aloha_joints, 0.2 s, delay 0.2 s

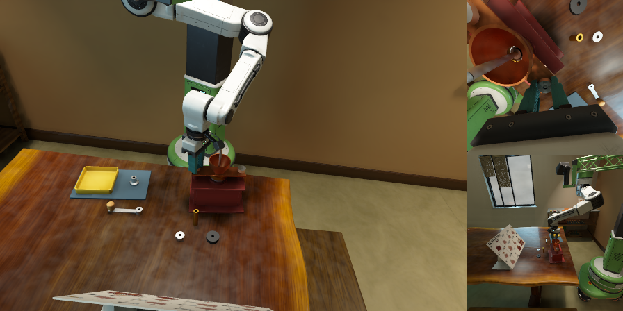R joints -116 84 120 108 -74 -64 92, 489 332 152, 0 0 -100, 100 2 0, 26. Torso joints 545. Base. Camera 1127 753 800, -72 -33 -61, -49 87 11
[-2.032, 1.468, 2.088, 1.882, -1.290, -1.119, 1.605, 0.28, 0.545, 0.000, 0.000, 0.000]

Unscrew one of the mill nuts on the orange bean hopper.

[-2.093, 1.369, 2.001, 1.886, -1.228, -1.237, 0.743, 0.23, 0.545, 0.000, 0.000, 0.000]
